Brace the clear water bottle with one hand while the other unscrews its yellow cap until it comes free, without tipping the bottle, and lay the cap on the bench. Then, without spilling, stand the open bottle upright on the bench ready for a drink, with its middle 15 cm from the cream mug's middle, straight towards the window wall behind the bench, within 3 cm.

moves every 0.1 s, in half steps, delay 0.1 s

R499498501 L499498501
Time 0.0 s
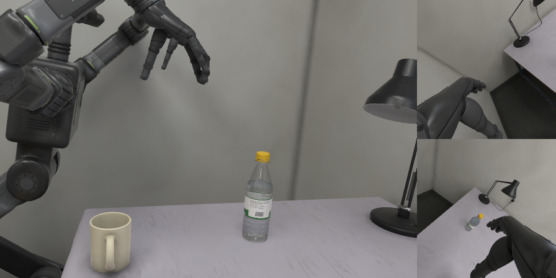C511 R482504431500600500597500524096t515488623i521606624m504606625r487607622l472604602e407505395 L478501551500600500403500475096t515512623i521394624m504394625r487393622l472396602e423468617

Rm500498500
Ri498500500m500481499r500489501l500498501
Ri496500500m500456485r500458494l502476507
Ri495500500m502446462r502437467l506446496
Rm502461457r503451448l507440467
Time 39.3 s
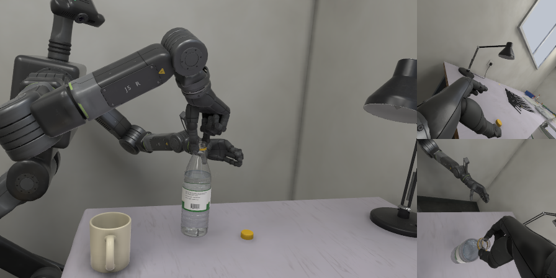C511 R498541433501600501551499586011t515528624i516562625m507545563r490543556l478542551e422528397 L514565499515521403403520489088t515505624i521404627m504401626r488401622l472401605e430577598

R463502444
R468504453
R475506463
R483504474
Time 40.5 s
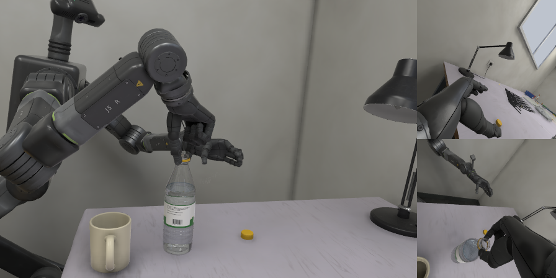C511 R490544420500600500550500586010t515528624i516562625m507545563r490543556l478542551e421542399 L514565499515521403403520489088t515505624i521404627m504401626r488401622l472401605e429577597

R497518503e490512501
R499516501e487506498
R499512501e486502497
R499512501t502519494i503481493e489500497
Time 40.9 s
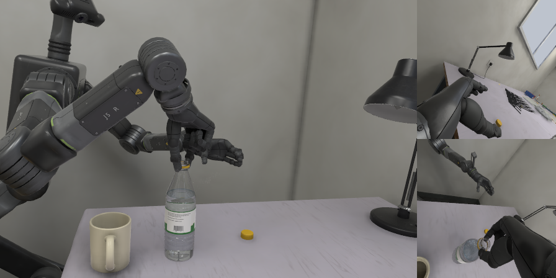C511 R490548420500600500551500586011t515528624i516562625m507545563r490543556l478542551e420544399 L514565499515521403403520489088t515505624i521404627m504401626r488401622l472401605e429576597

Rt501507498i501494498
R496498501t500499500i500501500
Rt500499500i500501500
R499494501t500498500i500501500
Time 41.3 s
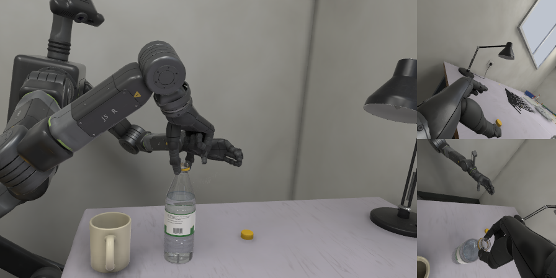C511 R490549420500600500550500586013t515526624i515564626m507545563r490543556l478542551e418544399 L514565499515521403403520489088t515505624i521404627m504401626r488401622l472401605e429576597

R499484501t500498500i500502500
R496470501t500495500i500506500m500500502r500499501l500499501
R492450497t501490500i500511500m500499505r500498504
R486432491t501489500i500510500m500500506l501498505
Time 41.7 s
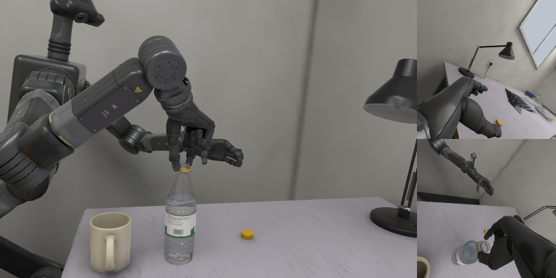C511 R490546420500600500551500586020t515521624i515569626m507545564r490542557l478541551e419542398 L514565499515521403403520489088t515505624i521404627m504401626r488401622l472401605e429576597

R473418481t500495500m499500506r500499507l501499503
R462414473t499500500m499500505l501499506
R459428470m500499504r500500504
R462448473t500502500m500499503r500500502l500499504
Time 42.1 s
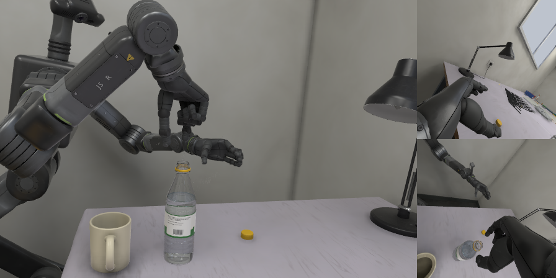C511 R484530415500600500551500586030t515515624i515577626m506544572r490540565l479539558e420534397 L514565499515521403403520489088t515505624i521404627m504401626r488401622l472401605e429576597

R476472484
Rm500500501r500500501
hold
hold
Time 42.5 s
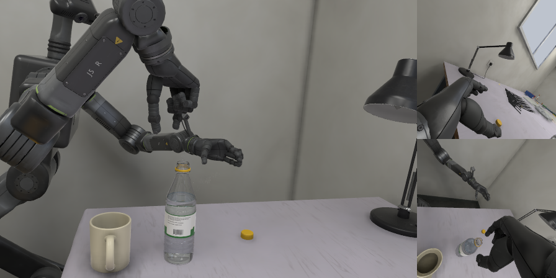C511 R482527413500600500551500586029t515516624i515577626m506544574r490540566l479539560e420533397 L514565499515521403403520489088t515505624i521404627m504401626r488401622l472401605e429576597

hold
hold
hold
hold
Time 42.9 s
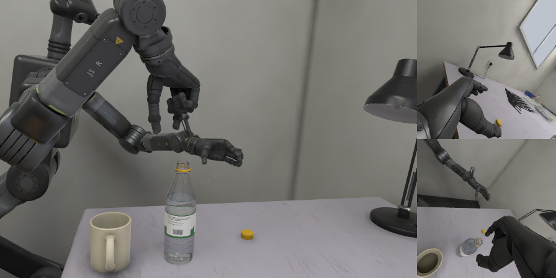C511 R482527413500600500550500586029t515516624i515577626m506544574r490540566l479539560e420533397 L514565499515521403403520489088t515505624i521404627m504401626r488401622l472401605e429576597

hold
hold
hold
hold
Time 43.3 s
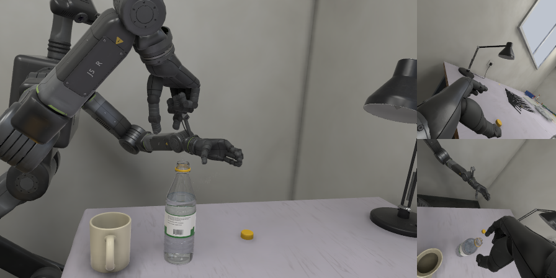C511 R482527413500600500550500586029t515516624i515577626m506544574r490540566l479539560e420533397 L514565499515521403403520489088t515505624i521404627m504401626r488401622l472401605e429576597

done
